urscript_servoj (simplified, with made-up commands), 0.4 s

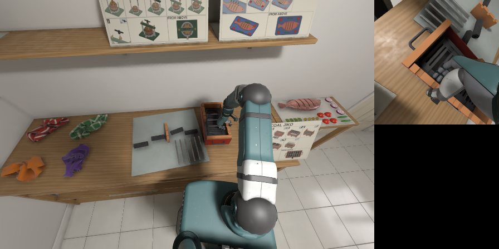R joints 0 62 83 35 -100, 604 -40 121, 10 -59 -80, -13 79 -60, 34, tips 16 22 124, 21 71 125, 4 70 125. Torso joints 852. Base. Head 7 55. Camera 12 181 953, 57 7 -82, 12 -99 0
servoj([0.0066, 1.0787, 1.4448, 0.6145, -1.7474])
rq_move(164)
set_thumb([0.016, 0.022, 0.124])
set_index([0.021, 0.071, 0.125])
set_middle([0.004, 0.070, 0.125])
set_torso([0.852])
set_base([0.000, 0.000, 0.0000])
set_head([0.1202, 0.9608])

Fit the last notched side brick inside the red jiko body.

servoj([0.0060, 1.0457, 1.4630, 0.6289, -1.7471])
rq_move(150)
set_thumb([0.015, 0.019, 0.124])
set_index([0.021, 0.073, 0.125])
set_middle([0.004, 0.075, 0.125])
set_base([0.000, 0.000, -0.0003])
